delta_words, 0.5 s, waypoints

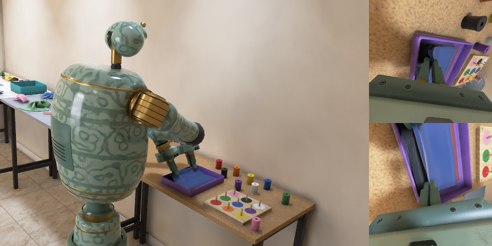R 16 724 1647, 48 86 -16, 65 -47 -60, 2. L 101 724 1742, 36 87 -33, 64 -48 -59, 8. Base. Camera 754, 2 28 96, 100 -8 0

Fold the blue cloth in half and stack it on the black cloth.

R right 0 tipaway 0 open 15 L right 0 open 15 B500500500
